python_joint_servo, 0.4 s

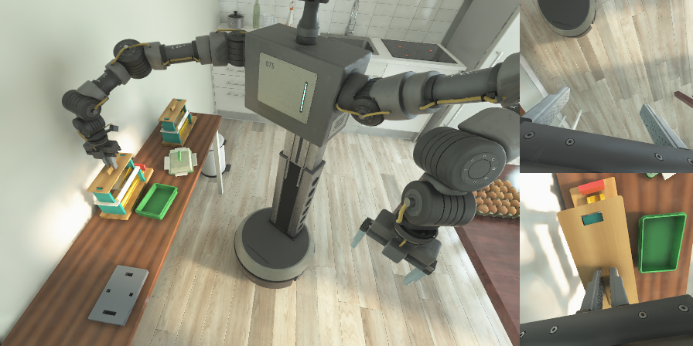R joints 86 43 -113 57 -66 11 70, 590 -491 200, 1 0 -100, -61 79 0, 12. L joints -17 128 6 124 -57 22 138, 377 480 432, 0 0 -100, 0 100 0, 110. Torso joints 917. Base. Camera 744 412 936, -54 -43 -72, -66 75 5
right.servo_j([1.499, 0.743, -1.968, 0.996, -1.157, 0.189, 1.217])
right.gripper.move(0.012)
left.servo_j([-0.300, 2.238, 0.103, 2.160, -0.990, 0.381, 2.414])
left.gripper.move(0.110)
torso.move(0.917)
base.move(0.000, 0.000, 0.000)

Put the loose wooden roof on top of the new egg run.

right.servo_j([1.476, 0.733, -1.968, 0.970, -1.137, 0.193, 1.209])
right.gripper.move(0.000)
left.servo_j([-0.300, 2.239, 0.103, 2.160, -0.990, 0.381, 2.415])
